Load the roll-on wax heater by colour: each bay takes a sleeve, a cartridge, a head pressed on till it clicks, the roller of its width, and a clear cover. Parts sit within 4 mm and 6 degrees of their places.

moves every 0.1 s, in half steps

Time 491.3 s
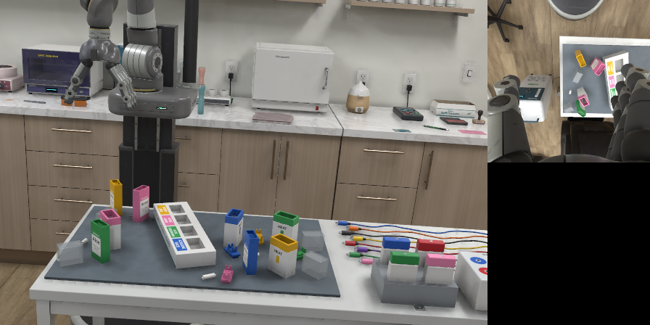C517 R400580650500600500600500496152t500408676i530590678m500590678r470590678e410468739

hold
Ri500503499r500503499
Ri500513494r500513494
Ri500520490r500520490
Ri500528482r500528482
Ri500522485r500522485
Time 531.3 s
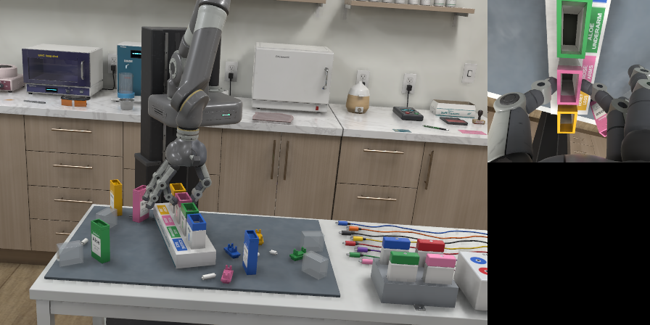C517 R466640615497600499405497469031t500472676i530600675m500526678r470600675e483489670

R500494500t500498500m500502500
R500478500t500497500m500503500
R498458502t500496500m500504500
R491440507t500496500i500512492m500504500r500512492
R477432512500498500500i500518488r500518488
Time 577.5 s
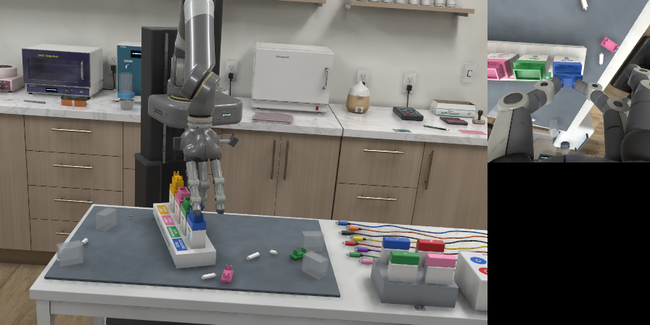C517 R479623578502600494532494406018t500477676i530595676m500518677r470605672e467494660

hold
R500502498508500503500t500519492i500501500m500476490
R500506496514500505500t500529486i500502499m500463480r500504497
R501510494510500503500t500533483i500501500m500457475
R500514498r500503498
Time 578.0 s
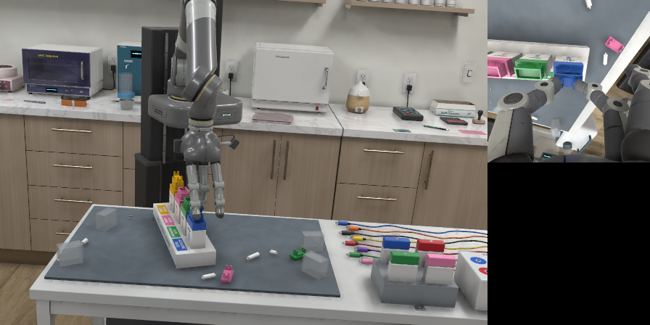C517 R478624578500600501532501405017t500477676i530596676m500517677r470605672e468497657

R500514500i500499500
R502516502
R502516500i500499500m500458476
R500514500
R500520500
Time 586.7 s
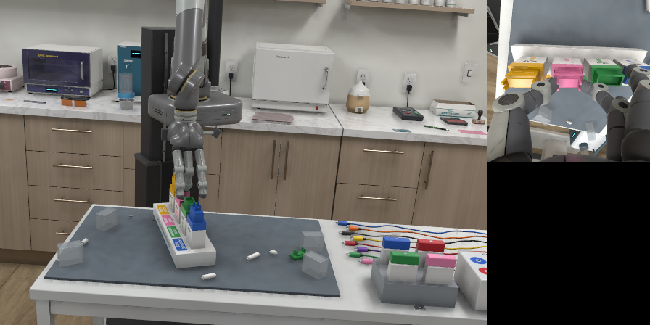C517 R466628615502600495530495405032t500472675i530595676m500527677r470595676e461480678

R500522502
hold
hold
R500510500t500523491m500462483
R500502500t500508498m500486496
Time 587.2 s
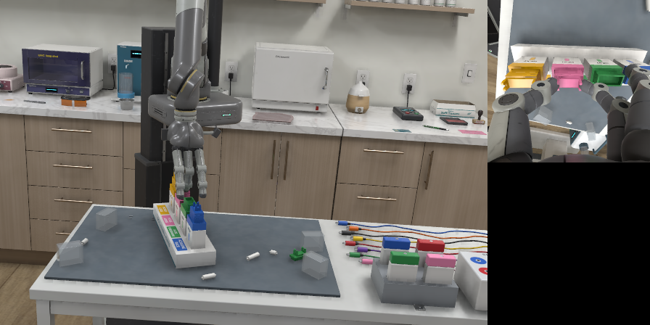C517 R466627615502600495530495405032t500472674i530595676m500527678r470595676e461480679

R500500500t500499500m500501500
Rt500498500m500502500
R500500500t500497500m500503500
R500494500
R502476500
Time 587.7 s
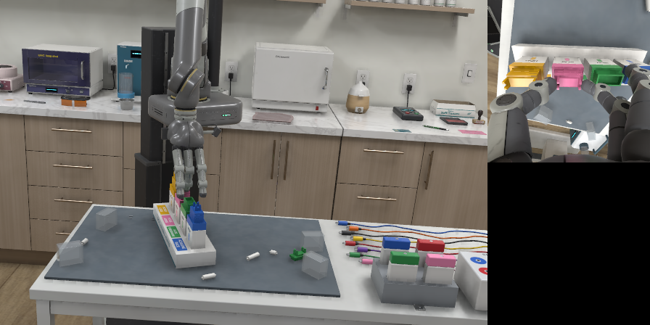C517 R466626615502600496530495405039t500468675i530595676m500531678r470595676e461480679

R506458499500502502500
R527448490500512504500t500499500i500513493m500501500r500513493
R554448480500524504500t500498501i500519489r500520489
R581472473499534506500i500523485m500501500r500520488
R597502466499542508500t500498501i500516489r500517488
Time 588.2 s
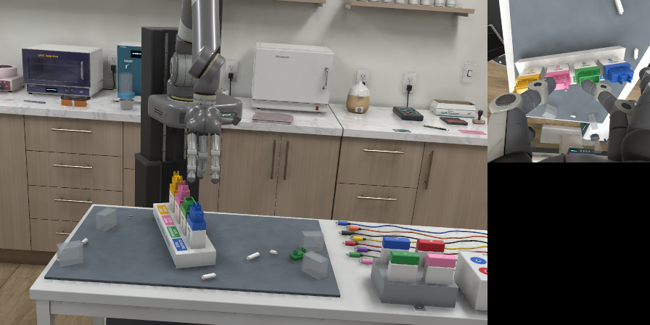C517 R477615611498600495514495401041t500467675i530612667m500532678r470612667e468477685

R601522464499544510500i500512491r500511491
R601532464501544510500r500508493
R601534464501544508500r500505496
R599534464499544508500i500501499
R597534464499542508500
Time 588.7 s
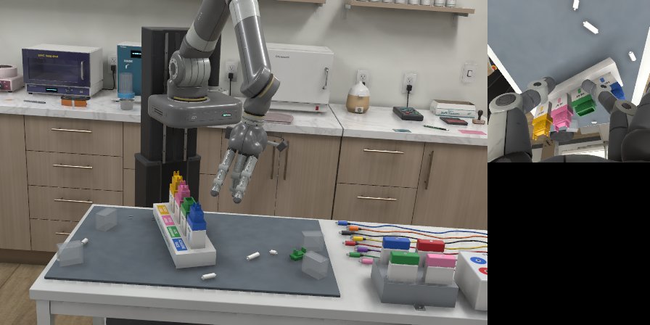C517 R507624600486599500468496405043t500466676i530624658m500532678r470625657e490490673

R599534466501542506500i500501499e570568458
R597534464503542506500
R598536462503542506500
R595538464503542506500
R591540468504540504500
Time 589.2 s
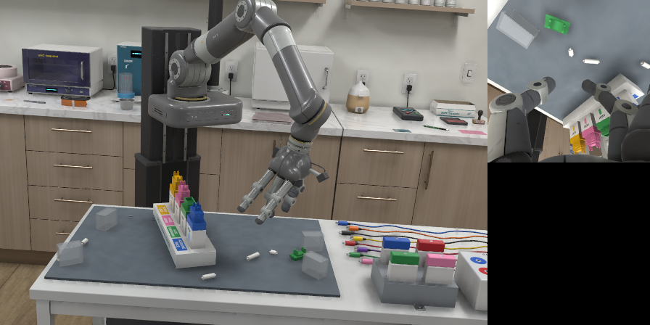C517 R534634590481597511432495426043t500466676i530625657m500532678r470625657e509514661

R579550469504534504500
R569562472502530502500
R550564480502522500500
R527558488500512500500
R507538493
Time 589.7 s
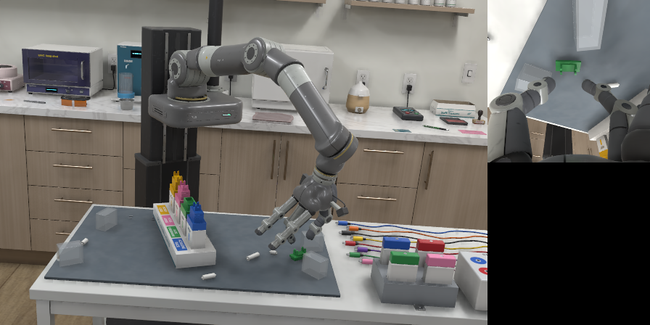C517 R548650585481596518418494442043t500466676i530625657m500532678r470625657e517543652

R500514498
hold
hold
hold
hold
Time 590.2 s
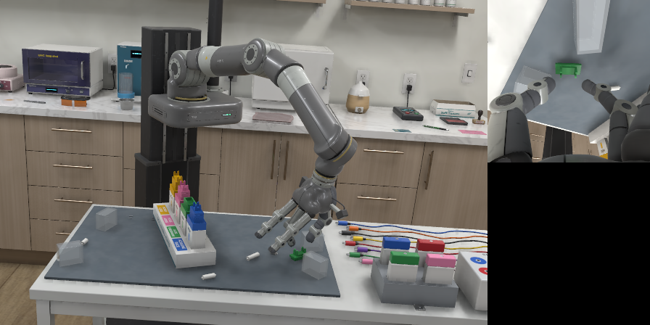C517 R548651585481597517419495442043t500466676i530625657m500532678r470625657e517543652

R498520498
R498538498
R498538500
R500522500
R500508500
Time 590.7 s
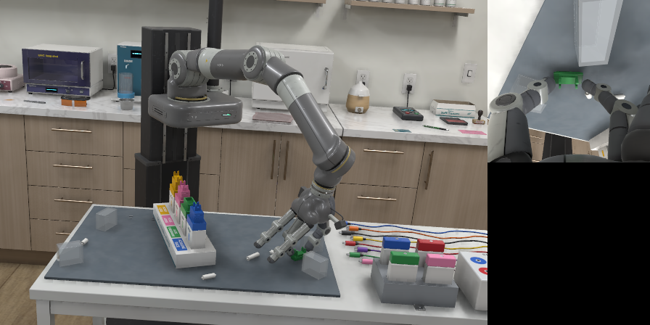C517 R548658585481597517419495442043t500466676i530625657m500532678r470625657e517548651

hold
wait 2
Rt500504500m500496500
Rt500505500m500495500
hold
Rt500505500m500495500
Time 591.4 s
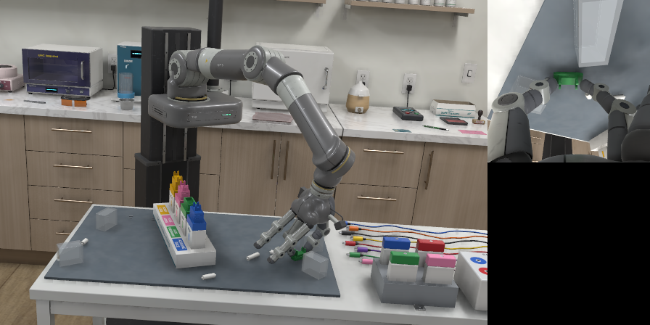C517 R548658585482597517419495442035t500470676i530625657m500528678r470625657e517548651

Rt500505500m500495500
Rt500505500
Rt500501500m500499500
Rt500505498i500497502m500491497r500497502
Rt500510497i500493506m500483494r500493506
Rt500514495i500493506m500477491r500493506
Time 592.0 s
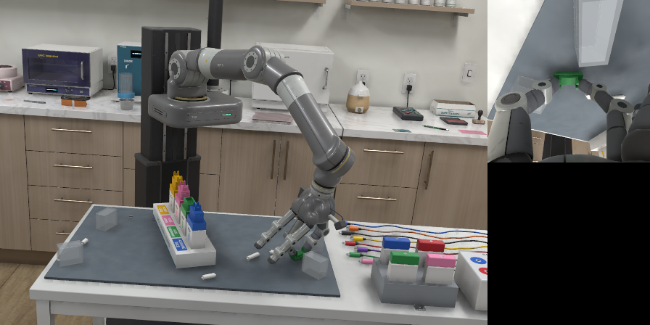C517 R548658585482597517419495442029t500474676i530622659m500525678r470622659e517548651

R500498500i500492506r500492506
R500488500t500514495i500492506m500477491r500492506
R498474500i500492506r500492506
R486456503500492500500t500513496i500492505m500476491r500492505
R467440505500484500500i500492505r500492505
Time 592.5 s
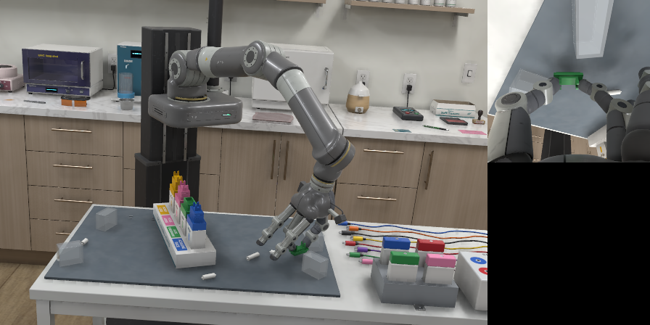C517 R547653585481597517420495440027t500475675i530610668m500525678r470610668e517543652

R441436509500472500500i500492505r500492505
R419440513500460500500i500492505r500492505
R406448516502454500500i500492504r500492504
R402456516502452502500
R400460516500450502500
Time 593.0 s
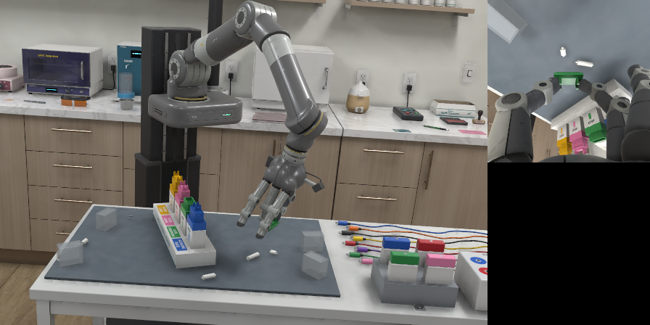C517 R525637589477597509447495415027t500475675i530598675m500526679r470598675e508516659

R400460518500450502500i500497501r500497501
R398460517500452502500
R398462515502452502500
R396462515502450502500
R398464517500450500500
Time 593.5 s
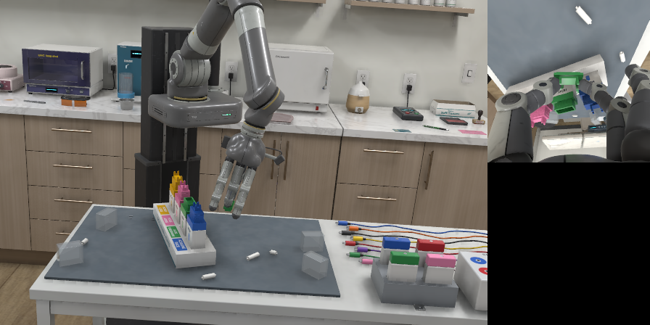C517 R496627593475597496494495400027t500475675i530595676m500526679r470595676e492495667

R398466517500452500500
R400472516502454502500
R423494511502464502500
R451512508500476502500
R478512502500488502500
